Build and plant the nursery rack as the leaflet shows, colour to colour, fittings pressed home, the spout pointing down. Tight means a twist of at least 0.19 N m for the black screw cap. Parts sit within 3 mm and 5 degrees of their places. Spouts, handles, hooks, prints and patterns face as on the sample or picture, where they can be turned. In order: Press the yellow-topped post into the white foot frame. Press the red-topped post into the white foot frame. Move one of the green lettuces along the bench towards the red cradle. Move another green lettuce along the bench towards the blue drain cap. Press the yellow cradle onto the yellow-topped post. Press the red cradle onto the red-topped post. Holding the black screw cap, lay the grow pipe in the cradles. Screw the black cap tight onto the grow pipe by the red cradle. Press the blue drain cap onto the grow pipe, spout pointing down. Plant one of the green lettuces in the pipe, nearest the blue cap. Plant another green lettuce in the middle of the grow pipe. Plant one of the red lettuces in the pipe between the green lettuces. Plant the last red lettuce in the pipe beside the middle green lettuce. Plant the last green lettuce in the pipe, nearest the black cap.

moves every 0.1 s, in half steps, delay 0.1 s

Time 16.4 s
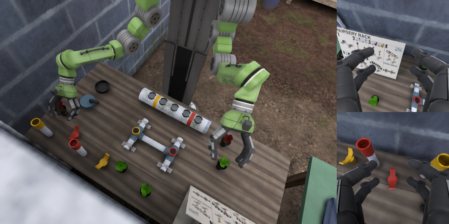C561 R395706358483568429403501524053t518465647i518534647m482534647r482466647e465675451 L556644292480562424403500526066t518541647i518459647m482459646r482541647e574654399

B523466479
B518473484
B513481489
B507490493
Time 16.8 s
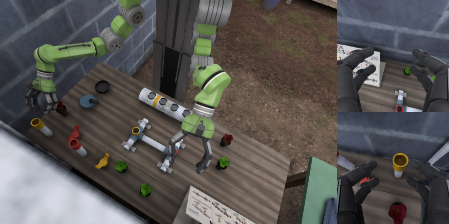C561 R370706365478568430405501530053t518465647i518534647m482534647r482466647e447675453 L526643288475562426405501532066t518541647i518459647m482459646r482541647e551654394

hold
hold
R506496501
hold
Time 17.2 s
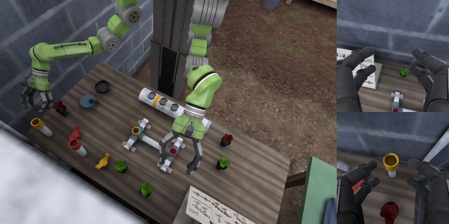C561 R366706367477568430405500531053t518465647i518534647m482534647r482466647e444675454 L522643288474562426406500533066t518541647i518459647m482459646r482541647e547654393

hold
hold
E509501
E532503
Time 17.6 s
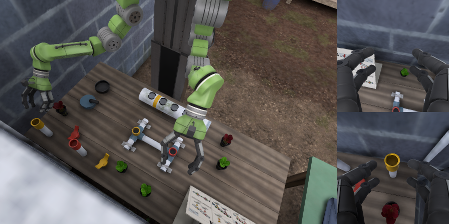C561 R367705366477568431405500531053t518465647i518534647m482534647r482466647e443675453 L523643288474562426406500534066t518541647i518459647m482459646r482541647e547654393

E565505
E593508
E605509
E595508
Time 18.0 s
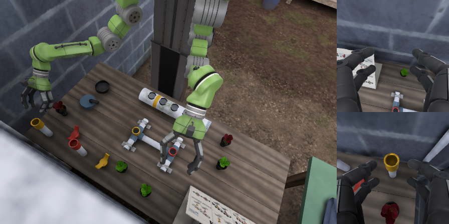C561 R366706367477568431405500531053t518465647i518534647m482534647r482466647e443675453 L522643288474562426406500534066t518541647i518459647m482459646r482541647e547654393

E566505
hold
hold
hold
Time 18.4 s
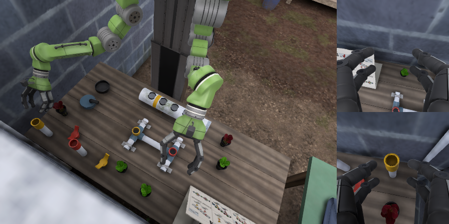C561 R366706366477568431405500531053t518465647i518534647m482534647r482466647e443675453 L522643288474562426406500534066t518541647i518459647m482459646r482541647e547654393

hold
hold
hold
R502508499
R501520497
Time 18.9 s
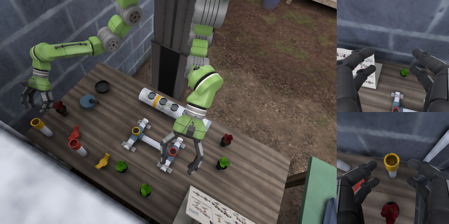C561 R366706366477568431405500531053t518465647i518534647m482534647r482466647e443675453 L522643288474562426406500534066t518541647i518459647m482459646r482541647e547654393

R501538493
R500552487t500501500i500499500m500499500r500501500
R498558480t500505499i500493499m500493499r500507499
R494554476t500502500i500499500m500499500r500501500
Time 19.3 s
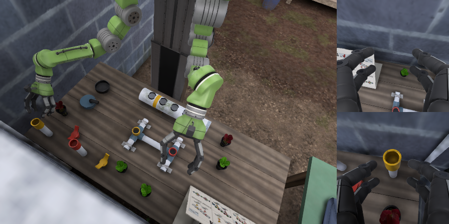C561 R366713364478568431405500531053t518465647i518534647m482534647r482466647e443677453 L522643288474562426406500534066t518541647i518459647m482459646r482541647e547654393

R493546474
R495538478t500501500i500501500m500501500r500499500
R496528484t500501500
R497518490i500499500m500499500r500501500
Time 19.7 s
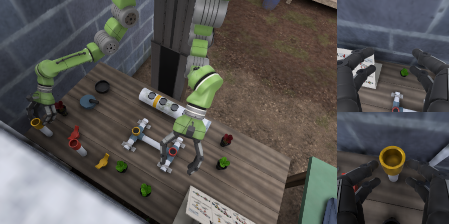C561 R365724359478568431405500531048t518468647i518532647m482532647r482468647e440677449 L522643288474562426406500534066t518541647i518459647m482459646r482541647e547654393

hold
hold
hold
Rt500503500i500497500m500497500r500503500
R500498500t500508500i500492500m500492500r500508500
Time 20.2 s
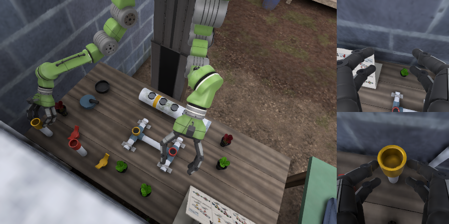C561 R364726358477568431405500531047t518469647i518532647m482532647r482468647e439677448 L522643288474562426406500534066t518541647i518459647m482459646r482541647e547654393

Rt500512500i500488500m500488500r500512500
Rt500512500i500488500m500488500r500512500
Rt500499499i500501499m500489500r500511500
Rt500507497i500488496m500495498r500505498
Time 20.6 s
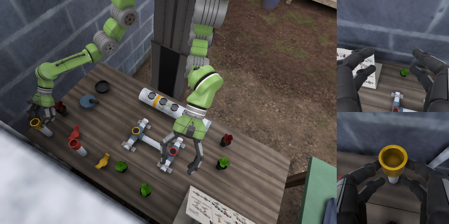C561 R364726357477568430405500531037t518475648i518528648m482521647r482479647e439677448 L522643288474562426406500534066t518541647i518459647m482459646r482541647e547654393

Rt500513495i500479493m500489495r500511495
Rt500519494i500473491m500484492r500516492
Rm500487493r500513493
Rt500520493i500473491m500492496r500508496
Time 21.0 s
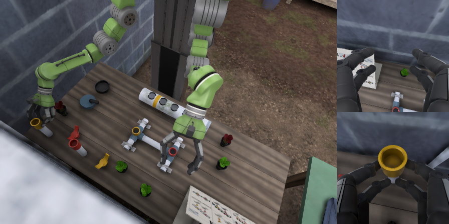C561 R364726357477568431405500531036t518475647i518527647m482508642r482492642e439677448 L522643288474562426406500534066t518541647i518459647m482459646r482541647e547654393

hold
hold
R501486502
R504470503
R514446501500498500500
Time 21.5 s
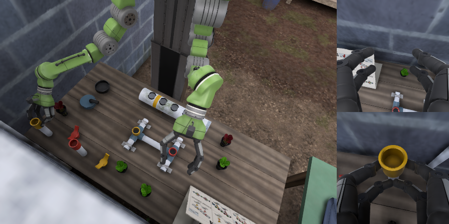C561 R364724357477568431405500531036t518475647i518527647m482506641r482494641e439677448 L522643288474562426406500534066t518541647i518459647m482459646r482541647e547654393

R530430500500492500500
R560434497498484501500
R588450495500476500500
R605464496500472500500
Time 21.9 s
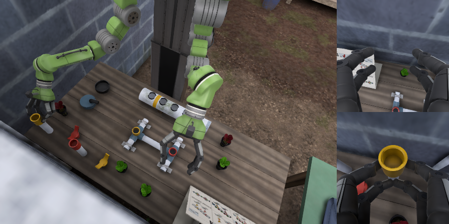C561 R373712357482568429403500524036t518475647i518527647m482506641r482494641e443676450 L522643288474562426406500533066t518541647i518459647m482459646r482541647e547654393

R607466492500470500500
R609472491502470499500
R609474491501470497500
R610480489501468497500
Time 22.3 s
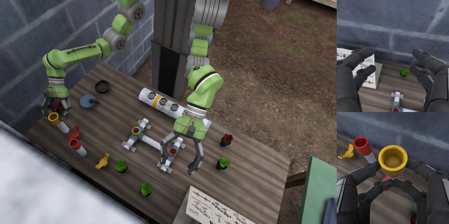C561 R396706355497569428400499504036t518475647i518527647m482506641r482494641e450676454 L522643288474562426406500533066t518541647i518459647m482459646r482541647e547654393

R610482489501468497500
R610484489502470499500
R612486492504470498500
R613486494501470497500
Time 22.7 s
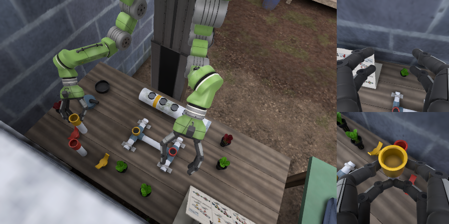C561 R418702353512570429401500483036t518475647i518527647m482506641r482494641e456676457 L522643288474562426406500533066t518541647i518459647m482459646r482541647e547654393

R613488498501470497500e517504511
R612488501499472498500e519506515
R609490505499474498500e518504517
R602490508496476497500e517500518
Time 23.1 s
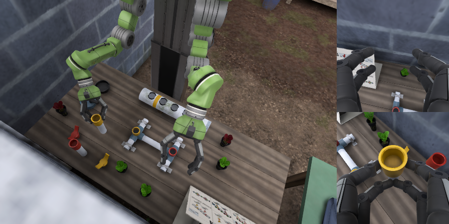C561 R442700352526570434407500464036t518475647i518527647m482506641r482494641e460676460 L522644288474562426406500533066t518541647i518459647m482459646r482541647e547654393

R593492511496478497500e513500520
R568492509496484497500e509500513
R541494505497490499500e504502507
R520498503e502502504
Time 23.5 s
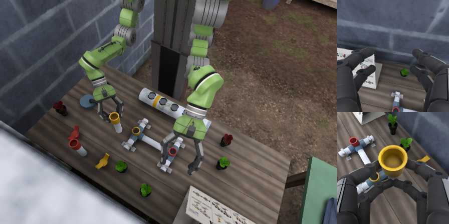C561 R459698354535569436412500452036t518475647i518527647m482506641r482494641e463676463 L522643288474562426406500534066t518541647i518459647m482459646r482541647e547654393

Re500500500
hold
hold
hold
hold
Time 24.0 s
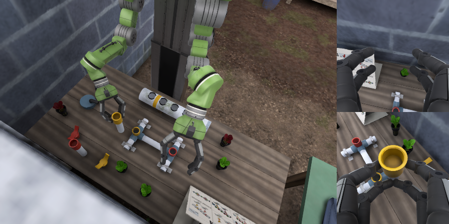C561 R460698354536568436413500451036t518475647i518527647m482506641r482494641e463676464 L522643288474562426406500534066t518541647i518459647m482459646r482541647e547654393

R500498504
hold
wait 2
R512504505
R524508510
